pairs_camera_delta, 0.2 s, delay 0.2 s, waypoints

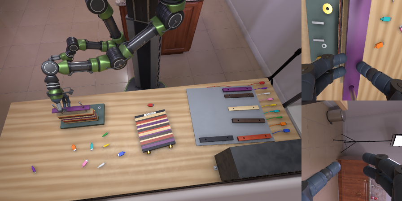R -717 -261 1227, -90 44 6, -24 -37 -90, 34, tips 0 -26 146, 12 25 146, -12 25 146. L -479 41 947, 3 65 76, 11 75 -65, 14, tips 0 16 143, 12 -16 145, -12 -16 145. Base. Camera 1923, 0 -47 -88

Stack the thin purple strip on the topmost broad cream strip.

R: position x=+0 y=+0 z=+0 rotation rx=+0.0 ry=-0.1 rz=+0.1 grip=-1 thumb thumb_x=+0 thumb_y=+0 thumb_z=-1 index index_x=+0 index_y=+0 index_z=-1 middle middle_x=+0 middle_y=+0 middle_z=-1 | L: position x=+0 y=+20 z=+36 grip=-14 thumb thumb_x=+0 thumb_y=-25 thumb_z=-14 index index_x=+0 index_y=+20 index_z=-8 middle middle_x=+0 middle_y=+20 middle_z=-8 | base forward=+0 left=+0 turn_left=+0.0
